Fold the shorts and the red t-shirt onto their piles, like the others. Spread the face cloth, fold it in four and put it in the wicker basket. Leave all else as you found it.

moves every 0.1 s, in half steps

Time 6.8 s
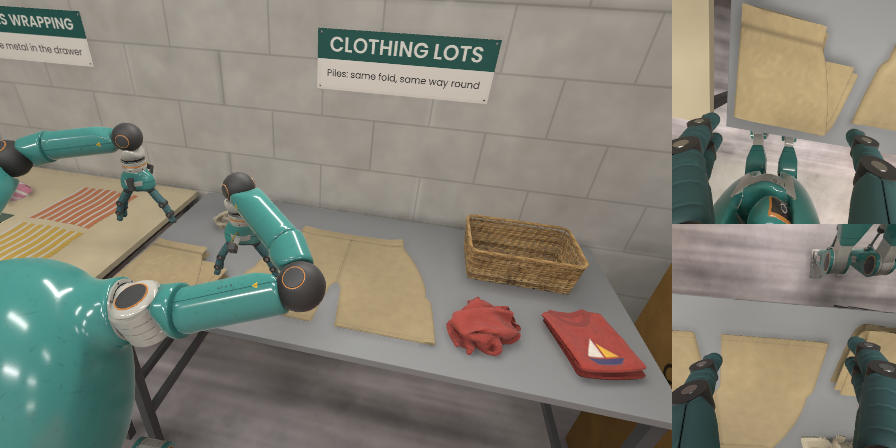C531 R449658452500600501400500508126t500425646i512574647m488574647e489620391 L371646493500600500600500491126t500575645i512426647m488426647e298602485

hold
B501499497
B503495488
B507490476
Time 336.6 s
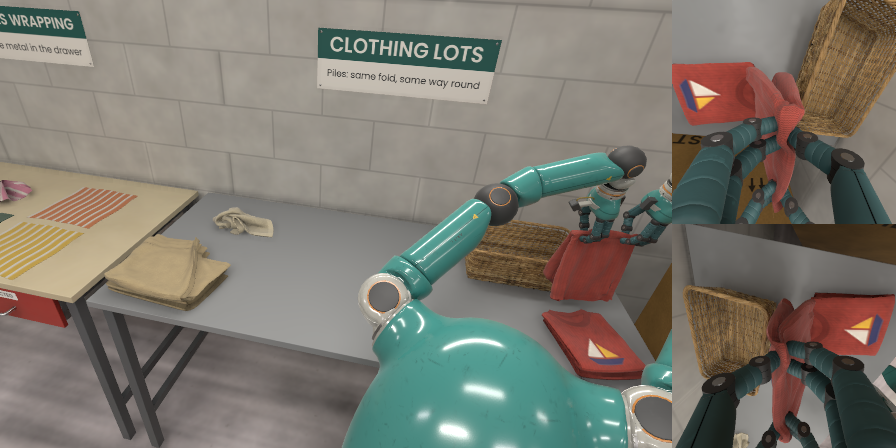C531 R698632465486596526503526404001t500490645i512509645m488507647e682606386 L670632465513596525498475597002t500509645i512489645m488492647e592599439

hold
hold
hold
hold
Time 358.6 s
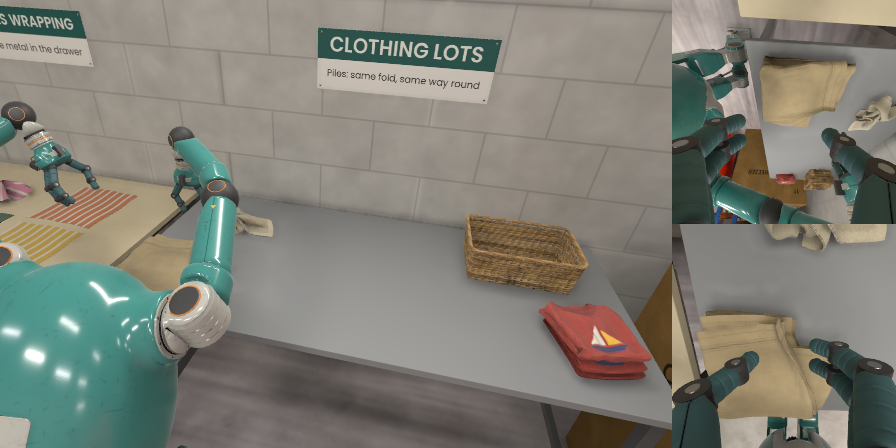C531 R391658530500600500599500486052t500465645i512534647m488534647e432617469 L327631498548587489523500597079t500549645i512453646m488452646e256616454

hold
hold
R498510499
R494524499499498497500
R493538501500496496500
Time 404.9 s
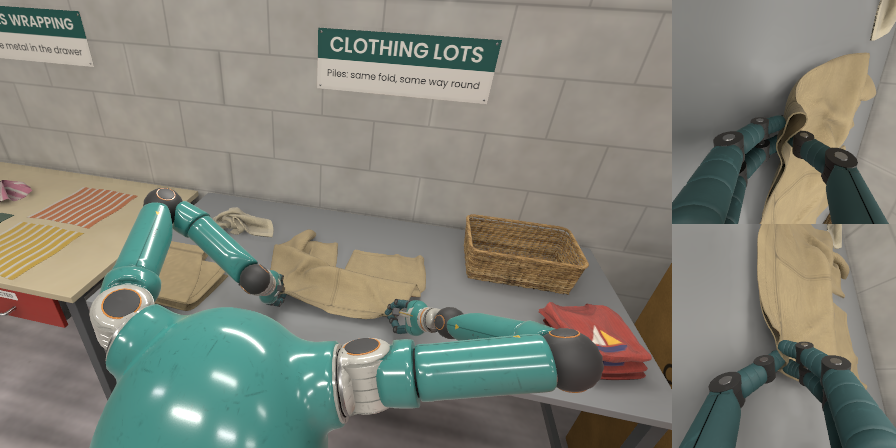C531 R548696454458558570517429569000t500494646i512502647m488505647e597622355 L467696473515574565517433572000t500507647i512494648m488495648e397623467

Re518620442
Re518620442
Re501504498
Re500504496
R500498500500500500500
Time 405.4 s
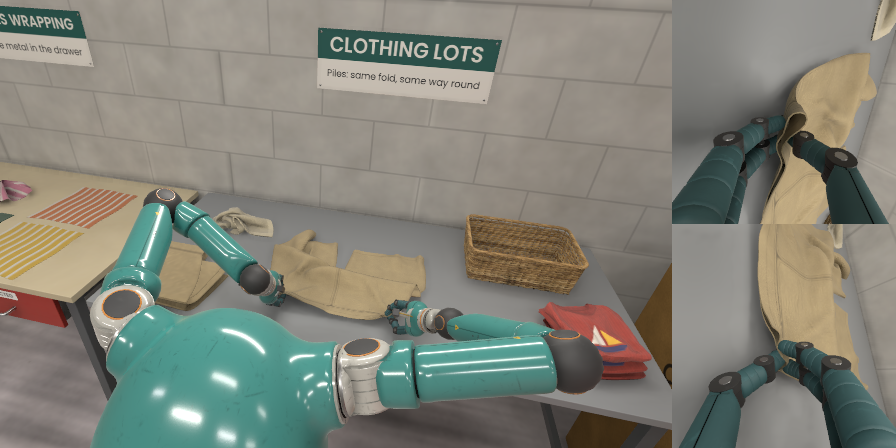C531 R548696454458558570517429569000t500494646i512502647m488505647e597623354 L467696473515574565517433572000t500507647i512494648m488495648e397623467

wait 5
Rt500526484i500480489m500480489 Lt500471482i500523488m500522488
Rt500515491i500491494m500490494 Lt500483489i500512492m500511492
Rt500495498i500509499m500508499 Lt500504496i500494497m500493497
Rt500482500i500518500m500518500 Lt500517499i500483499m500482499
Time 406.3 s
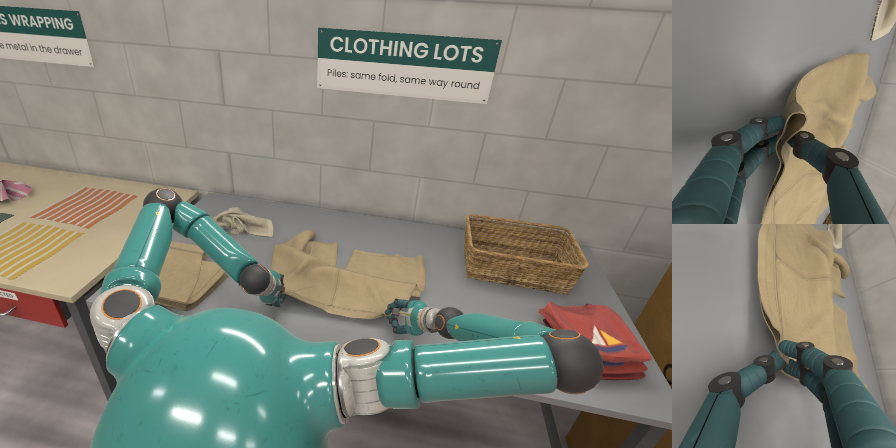C531 R548696454458558570517429569000t500493645i512504646m488506646e597623354 L467696473515574565517433572000t500507645i512493647m488494646e397623467

Rt500479500i500522500m500520500 Lt500520500i500481500m500480500
Rt500482501i500519501 Lt500518501i500484501m500483501
Rt500493500i500510500m500507500 Lt500507500i500493500m500493500
Rt500499500i500503500 Lm500498500
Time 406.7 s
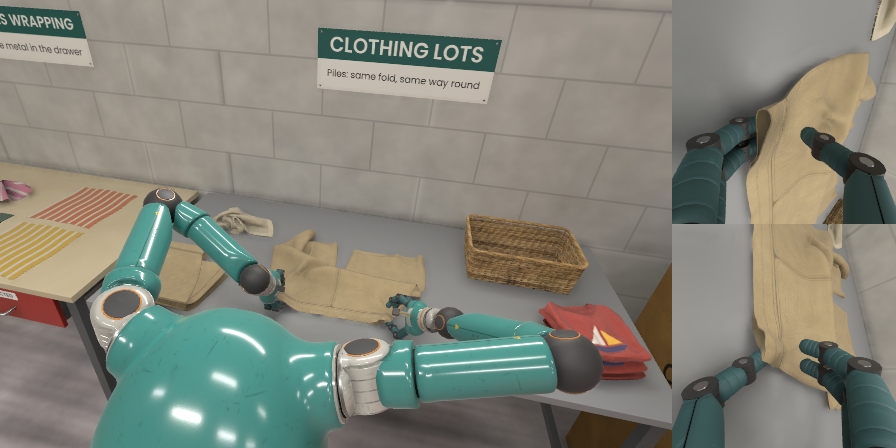C531 R548696454458558570517429569035t500473645i512525646m488525646e597623354 L467696473515574565517433572035t500527645i512475647m488475646e397623467

Li500501500m500501500
hold
Lt500499500
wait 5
R505498498498500499500t500494500i500506500m500506500 L497500497t500506500i500494500m500495500
R510496493496502498500t500487500i500513500m500513500 L495498491497500501500t500511500i500489500m500489500
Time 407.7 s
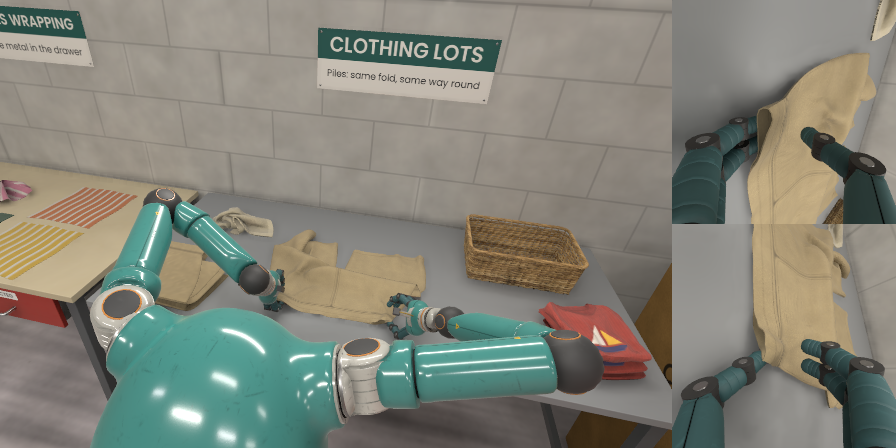C531 R549695454459559570516430569039t500471645i512527646m488527646e597622354 L467696472515574565517433572037t500528645i512474647m488474646e397623467

R509496491496502500500 L493496490495500502500i500489500
R502498490496500500500t500492500 L493496490t500507500
R504498491496500500500 L493498490496500500500
R507498490496500500500 L493498490
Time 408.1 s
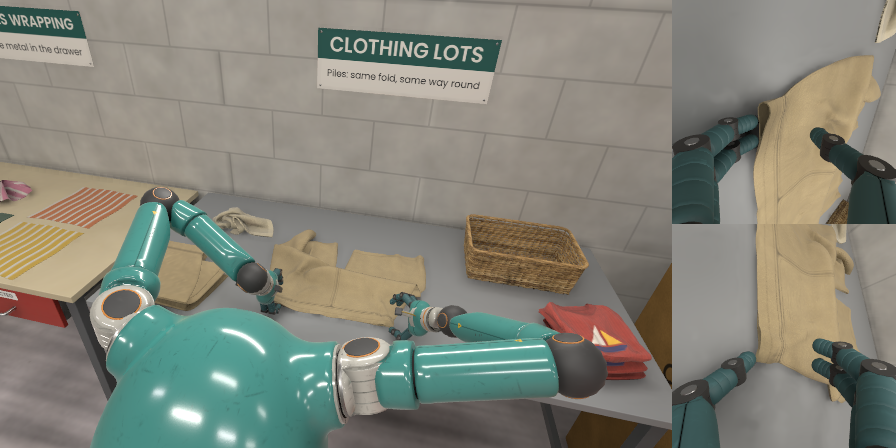C531 R550695451460561568517432571059t500462645i512538646m488537646e596622351 L465695470515577563517436575054t500536645i512465647m488465646e396622466

R508496488495502502500e502524472 L493496490495500502500e497498501
R515488482486506502500 L491490485489504504500e488482492
R522480475476510504500 L491484481483508508500
R525474474471516506500 L497478483482512511500
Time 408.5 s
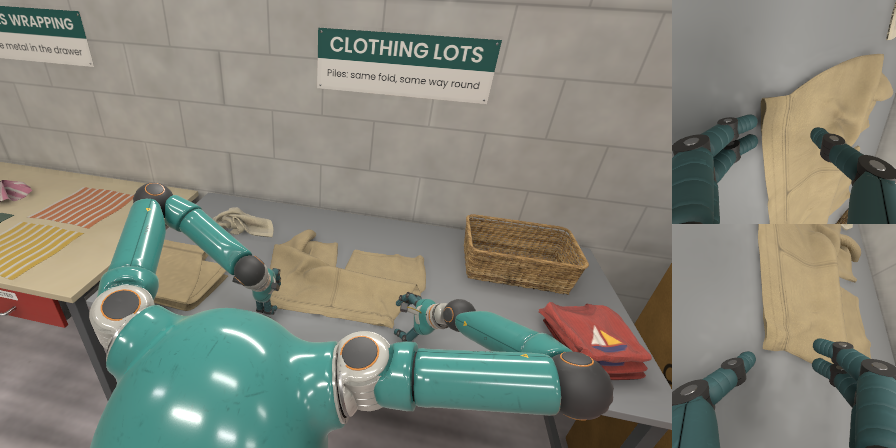C531 R554692447462568562523442578059t500461645i512538646m488538646e596625345 L463693466514583555523444579055t500537645i512464647m488465646e393619465

R521472483472518509500 L504474491483516512500
R515474491473520510500 L510474498485518513500
R511474494474520508500 L514474498485520513500
R511474494474520508500 L517474497485520513500
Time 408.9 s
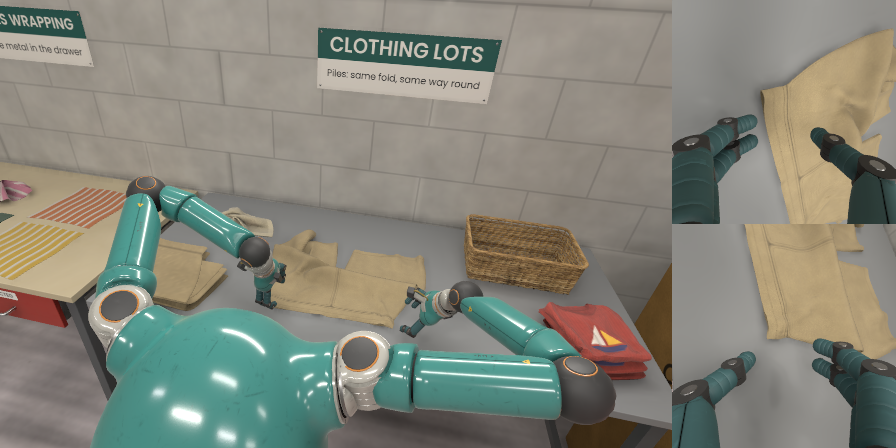C531 R557686444465578553538460583059t500461645i512538646m488538646e595624343 L466687465512590543540456580055t500537645i512464647m488465646e391613463

R511472496475518511500 L519474498485518513500
R510472498475518511500 L522476499485518513500
R510474498476520509500 L525478498485520513500
R510474498476520509500 L523482497485520513500
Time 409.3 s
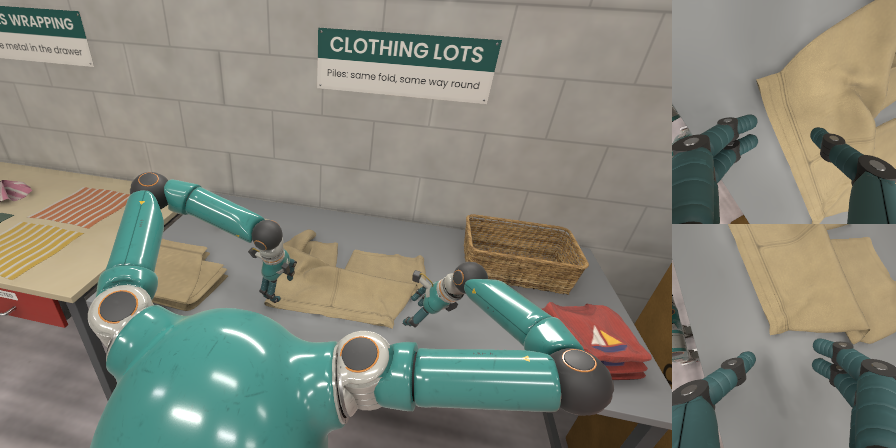C531 R560681443466584543553480582059t500461645i512538646m488538646e596623346 L471682464508595531555470578055t500537645i512464647m488465646e394610462

R511474501476520509500 L522486499486520511500e524492500
R513476501477522507500 L525490503490522508500e522494501
R515478500480524506500 L527494504492526507500
R515480500481526507500 L529496504492528507500
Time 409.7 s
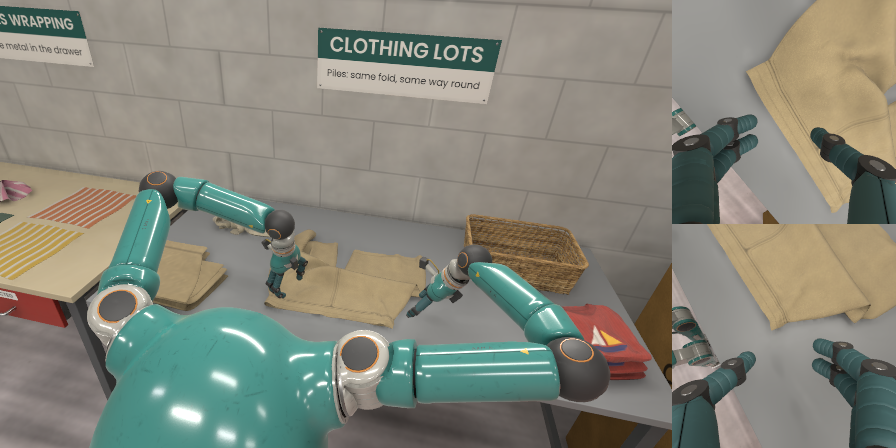C531 R563675443468588534568496574059t500461645i512538646m488538646e596621350 L476680464506597522570480568055t500537645i512464647m488465646e399610463

R514478502481528507500 L532494508493528506500
R514478502481528507500 L535496509495528506500
R515476500482526505500 L537496510495528506500
R515478500482526505500 L539496511493528506500
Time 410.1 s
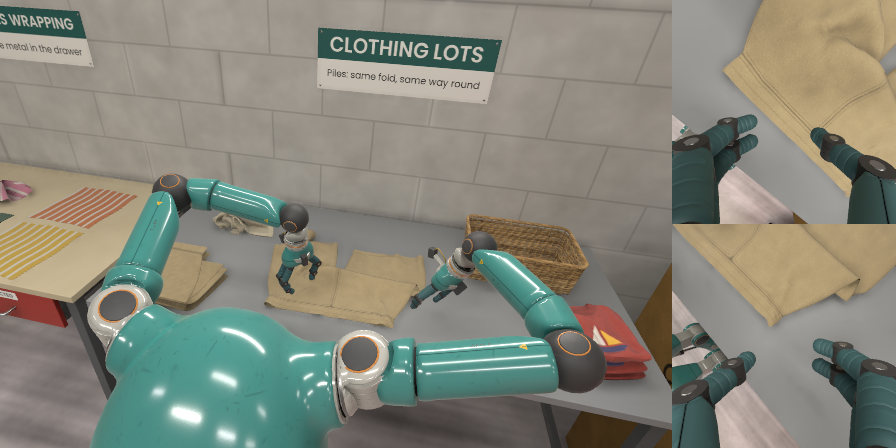C531 R566670443469591528581509558059t500461645i512538646m488538646e596620353 L484679466505599516584487552055t500537645i512464647m488465646e406611464

R514478502482526505500 L540496514493528506500
R514480502481528507500 L540498514495528506500
R514480502481528507500 L539498511496530505500
R514480502482526505500 L537498510496530505500
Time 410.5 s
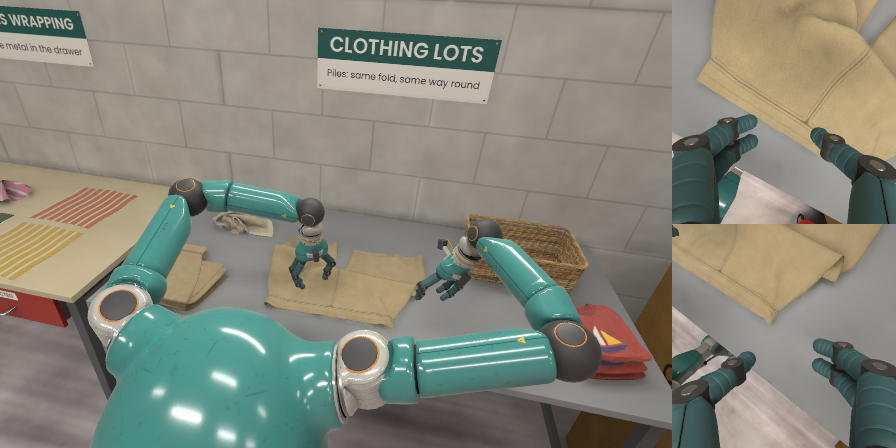C531 R569666443470593521590521537059t500461645i512538646m488538646e596619357 L493678469504599510594493533055t500537645i512464647m488465646e415614464

R514480502482526505500 L535498509495528506500
R514480502482528505500 L532500508495528506500
R514482502482528505500 L530504507494528504500
R514482504484528506500 L528508506495530502500
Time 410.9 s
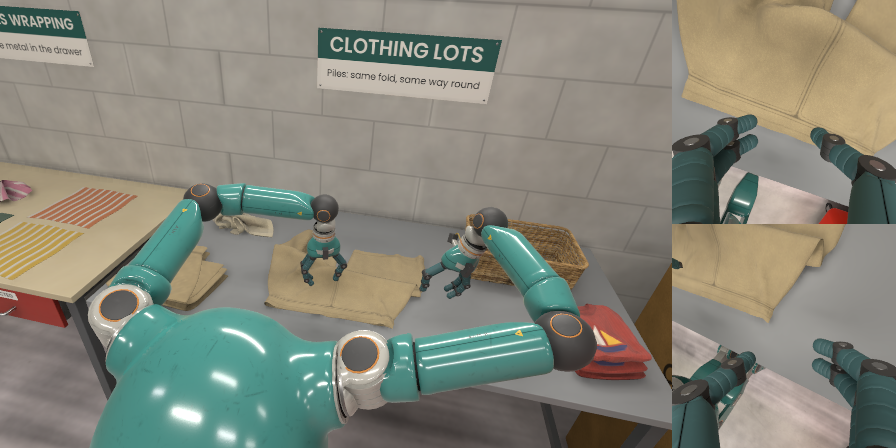C531 R572662444470594515595528515059t500461645i512538646m488538646e596618361 L500679470501600505599498512055t500537645i512464647m488465646e423617463

R514482504484528506500 L528510506497530501500
R514482504484528506500 L528514506497530501500
R511482505484528506500 L526516505497530503500
R511484505485524504500 L523518504497526503500
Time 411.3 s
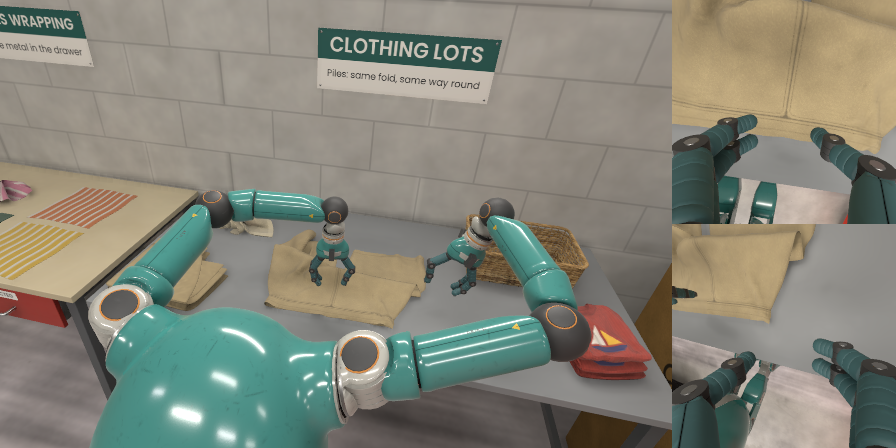C531 R575658444468594510594533491059t500461645i512538646m488538646e596617365 L506682471500600502599500489055t500537645i512464647m488465646e430621462

R510488502488520503500 L518516504497522501500
R508490502490516502500 L513512501498516499500
R505494502493512501500 L508508502498512499500
L506504501
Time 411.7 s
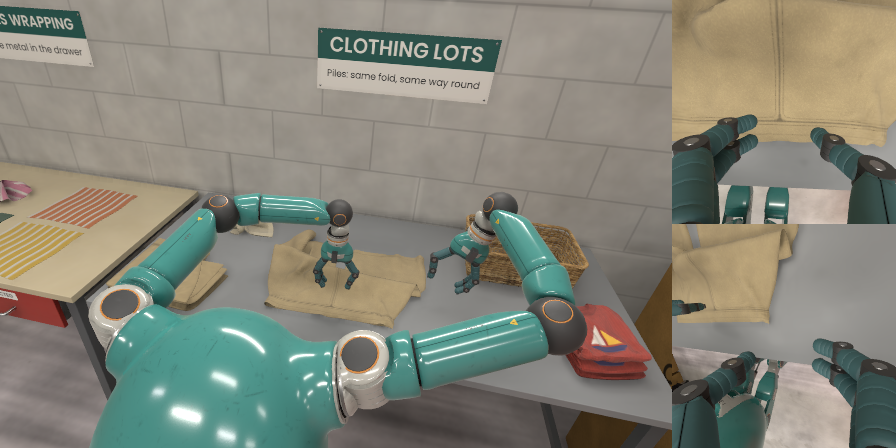C531 R576656445467594508592534478059t500461645i512538646m488538646e596617367 L508684472500600500597500478055t500537645i512464647m488465646e434624462

R500500500 L502502501500502500500
R500500500500500500500 L500500500
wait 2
R500500500 L498508499
L497516497
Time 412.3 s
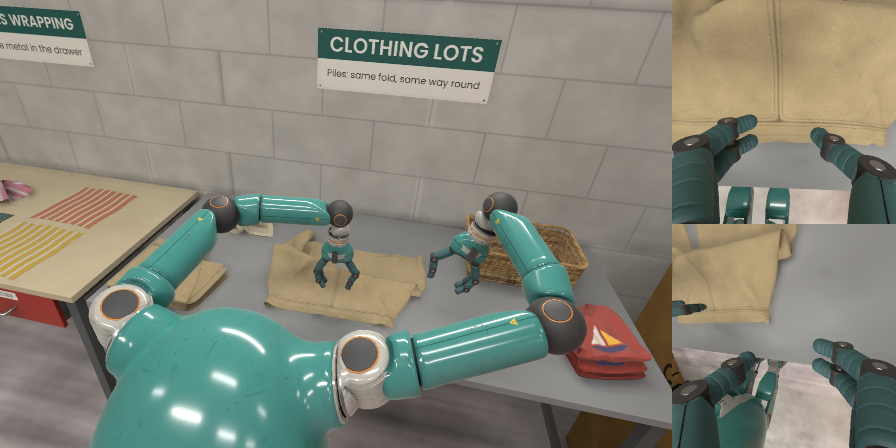C531 R576656445467594507592534478059t500461645i512538646m488538646e596617368 L508685472500600500597500477055t500537645i512464647m488465646e434624462

L496526494500498500500
L494534493
L493538492500498500500
L492538494500496500500e496512505
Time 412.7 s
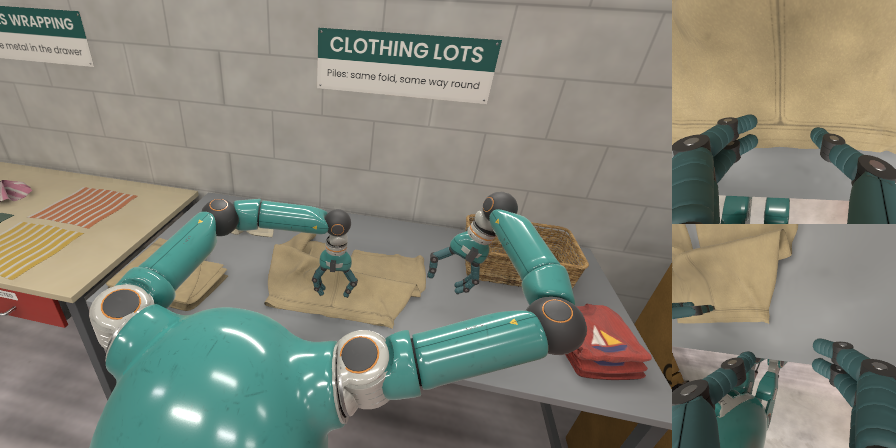C531 R576656445467594507592534478059t500461645i512538646m488538646e596617368 L507692470500600500598500478055t500537645i512464647m488465646e432628463

Re498494499 L494532495e497508503
L496526494
L497522497500498500500
L497516497
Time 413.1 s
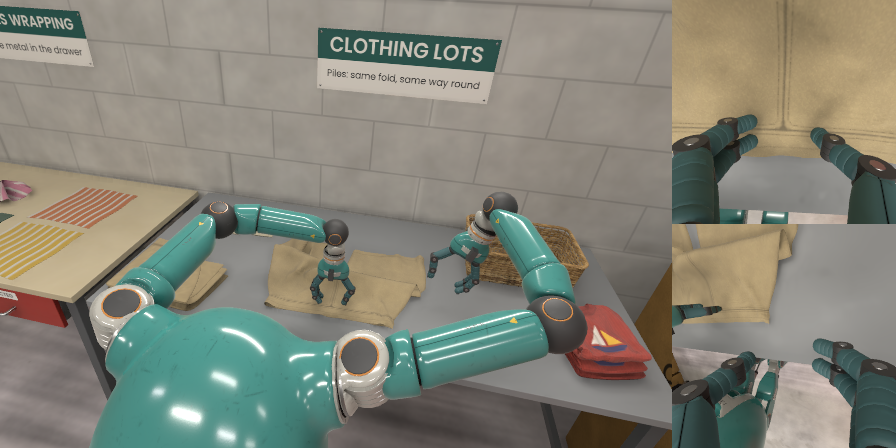C531 R576656445467594508592534478059t500461645i512538646m488538646e595616367 L506698469500600500598500480055t500537645i512464647m488465646e432630463

L498508499
hold
L500500500
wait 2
L500502500
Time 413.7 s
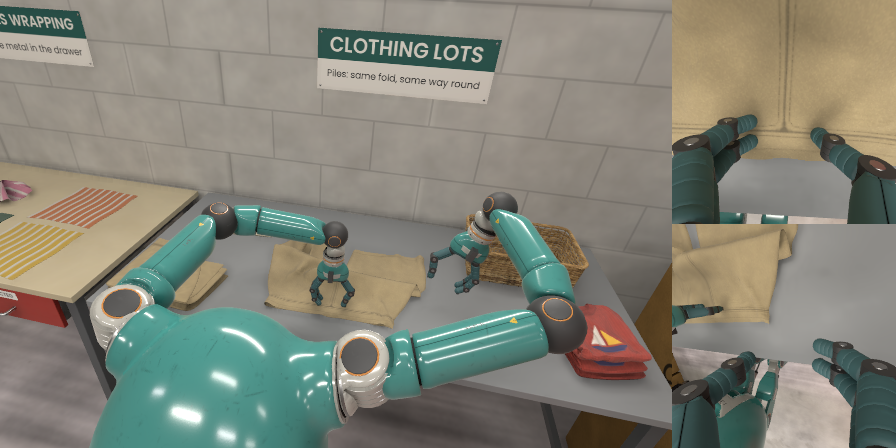C531 R576656445467594507592534478059t500461645i512538646m488538646e595616367 L506699469500600500598500481055t500537645i512464647m488465646e432630463

L500504500
L500508500
L500508500
L500506500
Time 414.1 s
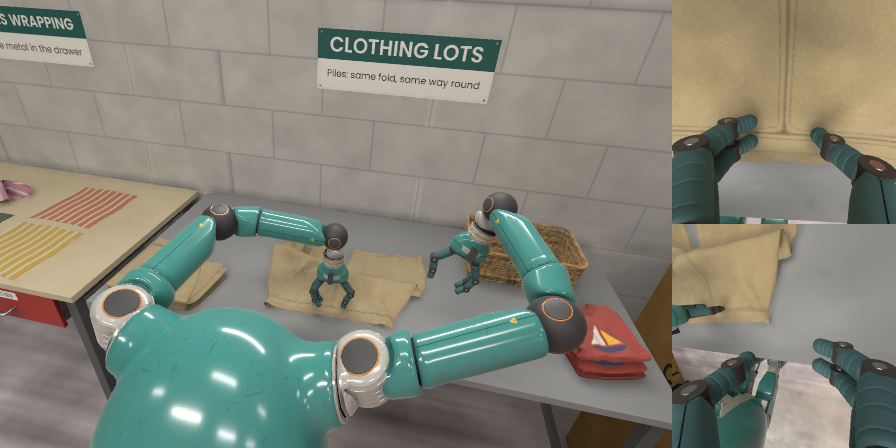C531 R576656445467594507592534478059t500461645i512538646m488538646e595616367 L506701469500600500598500481055t500537645i512464647m488465646e432631464

L500506500
L500506500
L500508500
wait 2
Lm500499501
hold
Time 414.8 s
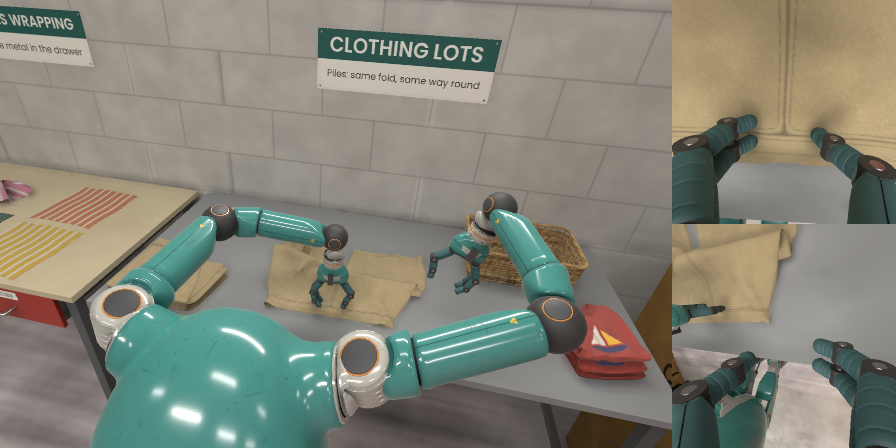C531 R576656445467594508592534478059t500461645i512538646m488538646e595616367 L506701469500600500598500481055t500537645i512464646m488465646e432631464

hold
Lt500495500i500505500m500504500
hold
Lm500505500
Lt500495500i500505500
Lt500495500i500505500m500504501
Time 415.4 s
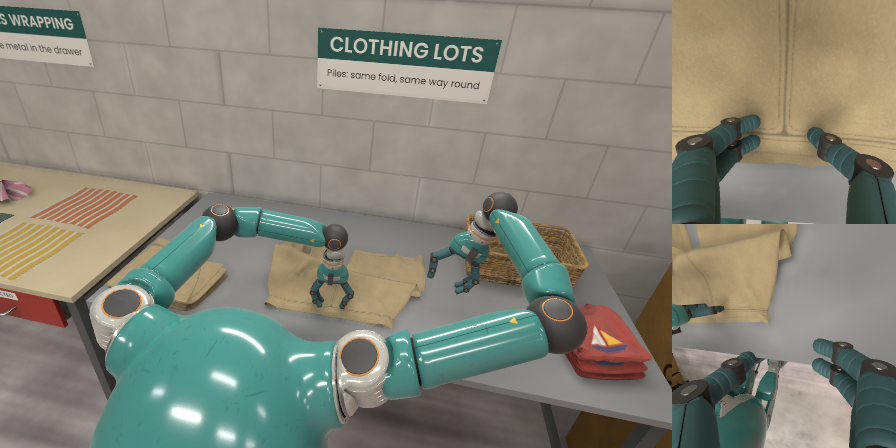C531 R576656445467594508592534478059t500461645i512538646m488538646e595616367 L506701469500600500598500481048t500533645i512468646m488468646e432631464

Lt500495500i500505500m500504501
Lt500495500i500505500m500504501
Lt500495500i500505500m500505500
Lt500495500i500505500m500505500
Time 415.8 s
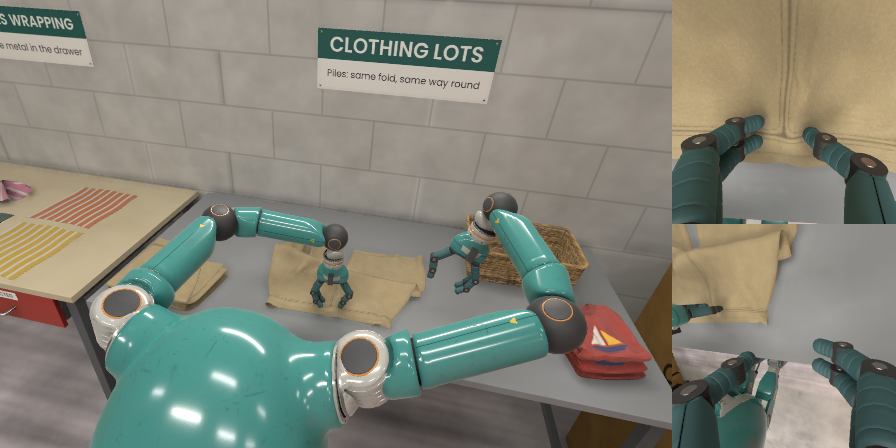C531 R576656445467594508592534478059t500461645i512538646m488538646e595616367 L506701469500600500598500481039t500528646i512472647m488470646e432631464

Lt500495500i500505500m500505500
L500506500t500495500i500505500m500504500
Lt500495500i500505500m500504500
Lt500495500i500505500m500504500
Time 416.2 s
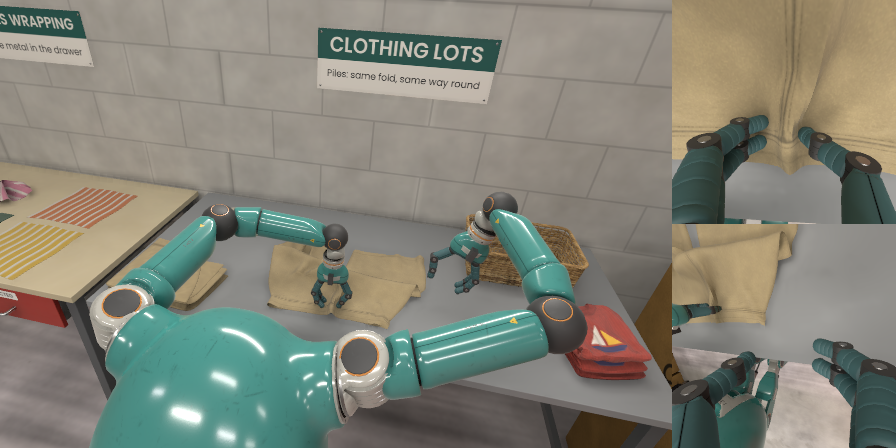C531 R576656445467594508592534478059t500461645i512538646m488538646e595616367 L506701469500600500598500481030t500523646i512477647m488475646e432631464

Lt500495500i500505500m500504501
Lt500495500i500505500m500504501
Lt500494500i500505500m500504501
L501508498t500494500i500505500m500505500
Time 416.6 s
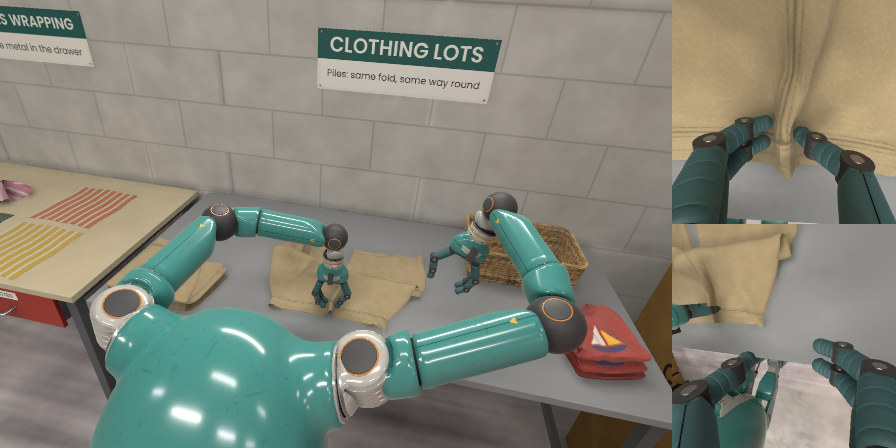C531 R576656445467594508592534478059t500461645i512538646m488538646e595616367 L506701469500600500598500481021t500518646i512481647m488479647e432631464

Lt500494500i500506500m500505500
Lt500494500i500506500m500505500
L500506500t500494500i500506500
Lt500494500i500506500m500504501
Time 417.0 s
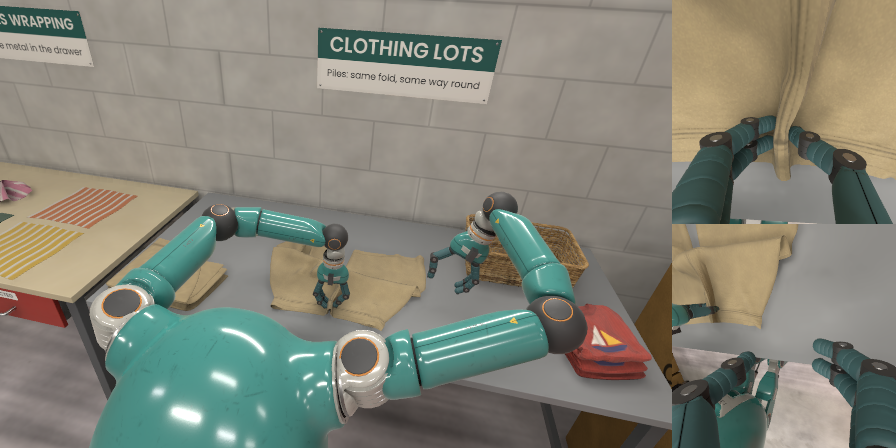C531 R576656445467594508592534478059t500461645i512538646m488538646e595616367 L506701469500600500598500481009t500511646i512486647m488484646e432631464

Lt500494500i500506500m500504501
Lt500494499i500506499m500505500
Lt500497499i500507499m500506500
Lt500498499i500503499m500506500
Lt500496498m500502499
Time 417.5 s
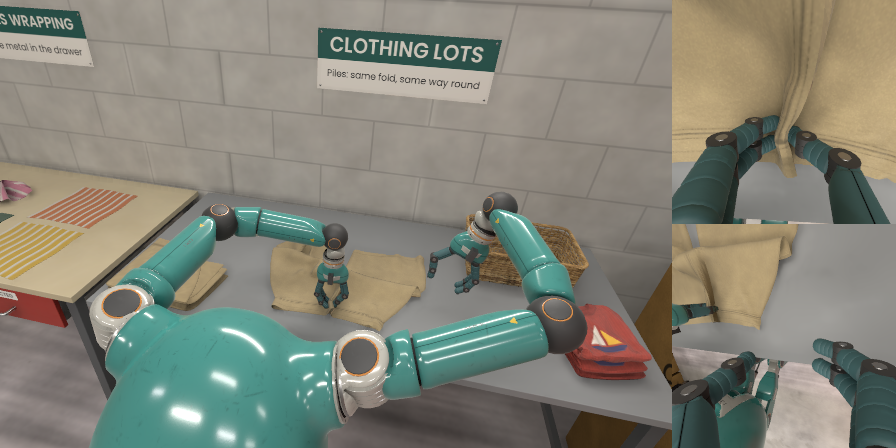C531 R576656445467594508592534478059t500461645i512538646m488538646e595616367 L506701469500600500598500481004t500509646i512488648m488487647e432631464

Lt500487494i500510496m500508496
Lt500477488i500517492m500515493
L501506498t500471483i500523489m500521490
hold
Li500523489
hold
L498508499
hold
hold
hold
hold
L500506500
hold
hold
hold
L498508499
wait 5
L500506500
hold
hold
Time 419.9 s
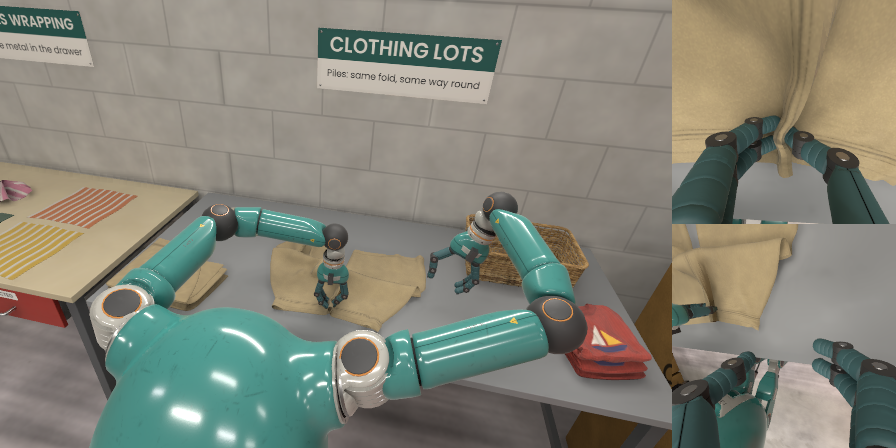C531 R576656445467594508592534478059t500461645i512538646m488538646e595616367 L506701469500600500598500481001t500506645i512489647m488488646e432631464

R502496501498504504500t500492500i500508500m500508500 L500488500
R504492500498510505500t500484500i500516500m500516500 L499468502500500500500
R507488499494516508500t500484500m500516500 L500440504503498499500
R508484497493520510500 L500422504
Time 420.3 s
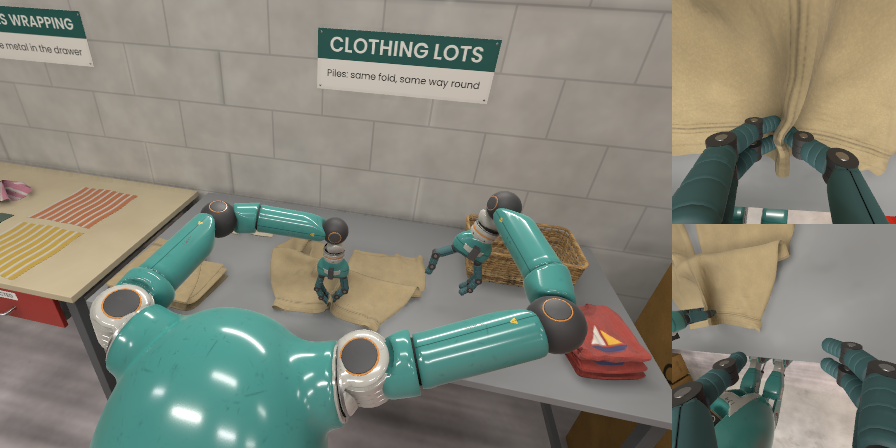C531 R577654445464593508588537471084t500449646i512550646m488550647e595616367 L506694470500600501598500481000t500506645i512489647m488488646e431628463

R508484497493522510500 L499414506503498499500
R507484499492522512500i500502500 L499414506504498500500
R507482499492522512500 L499416506504496500500
R504482500492522512500 L498416508503496499500
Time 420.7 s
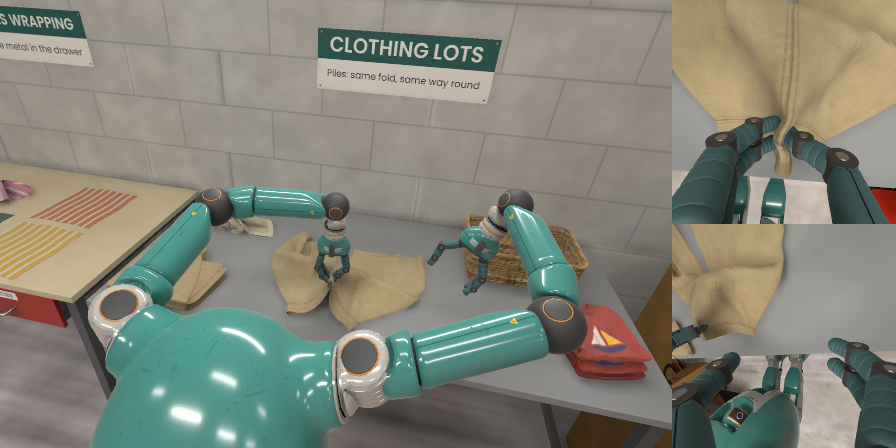C531 R579650444457590509579542455092t500445645i512554646m488554646e595616367 L506676471501600504599500483000t500506645i512489647m488488646e431618461

R503482499492522514500 L496414509502494496500
R500482500489522515500 L496414509502492495500
R502480501489522515500 L495414511502488492500
R502480501490522517500 L495414511502486490500
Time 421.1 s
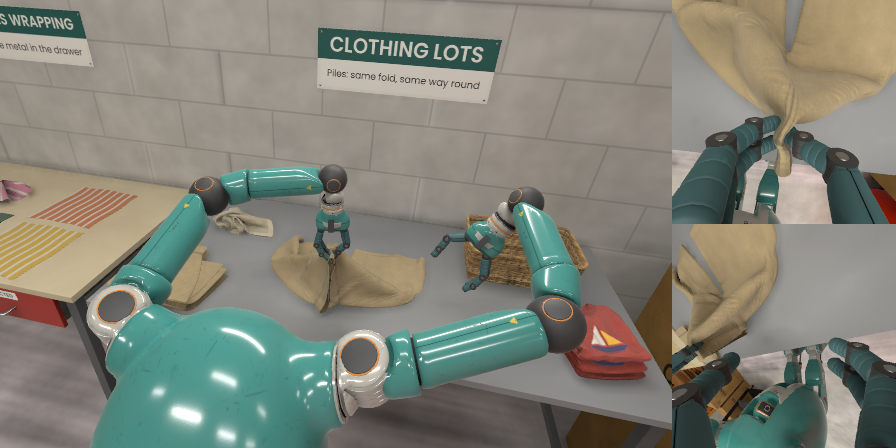C531 R579646444449586510565546439092t500445645i512554646m488554646e595616368 L505657473505600505599496489000t500506645i512489647m488488646e429609459

R501480498490522517500 L492414512502486490500
R501480498488522517500 L491414511502486490500
R502480501488522517500 L489414510503486488500
R502480501488520517500 L487416509501486487500
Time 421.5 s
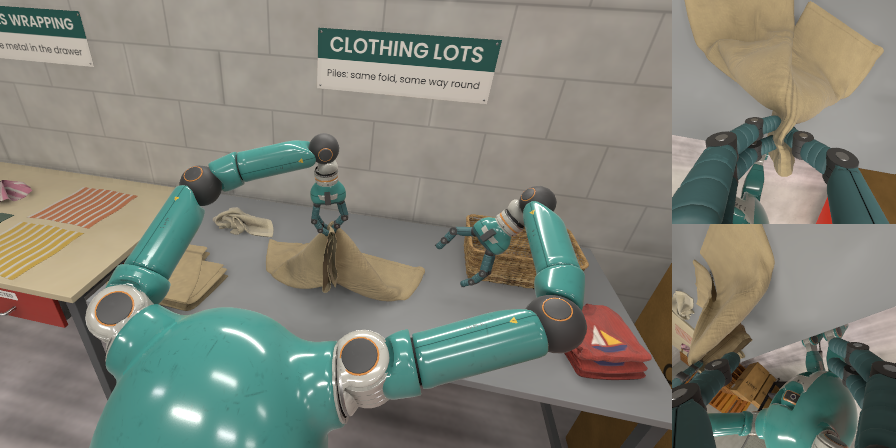C531 R579641444440579513547547426092t500445645i512554646m488554646e595616368 L503638476512599508599488500000t500506645i512489647m488488646e426601456

R500482500487520518500 L486420507499484488500
R498482499487520518500 L486422502497482488500e487464481
R497482501487518518500 L487422500493478486500
R494480504487516518500 L482422501490474482500
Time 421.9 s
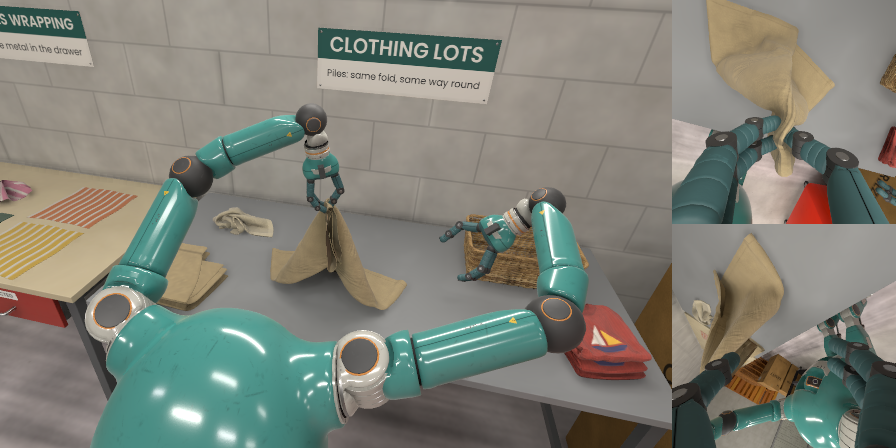C531 R579637444432572515529545415092t500445645i512554646m488554646e595616368 L500620476521598508597478514000t500506645i512489647m488488646e423594452

R489482506487514518500 L480424500490472482500
R484484506487514518500e497492501 L478426499490472482500
R481484507487514518500 L477426496489472482500
R479482508486514516500 L476428495489474482500
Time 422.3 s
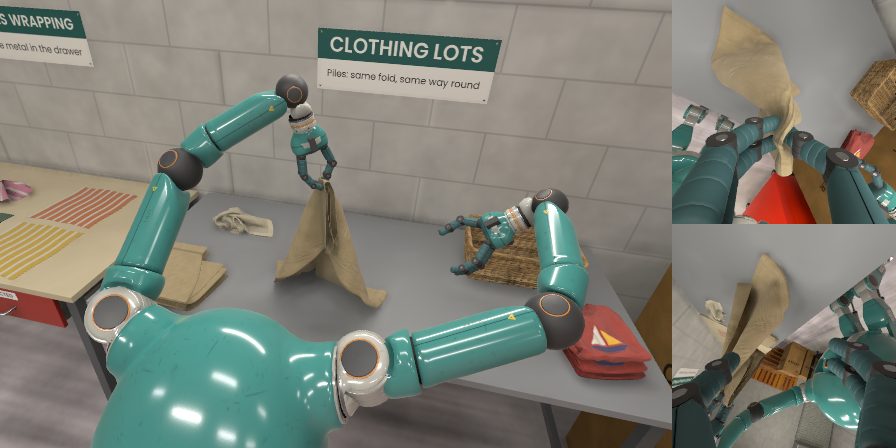C531 R575633446424563516513539409092t500445645i512554646m488554646e595615369 L496604476533594505587468536000t500505645i512489647m488488646e418589450

R477484507485516518500 L477436498488474483500
R477484507487516518500 L477440496488474483500
R479486508487514518500 L480446495488474483500
R479486508486512516500 L479450497486474483500
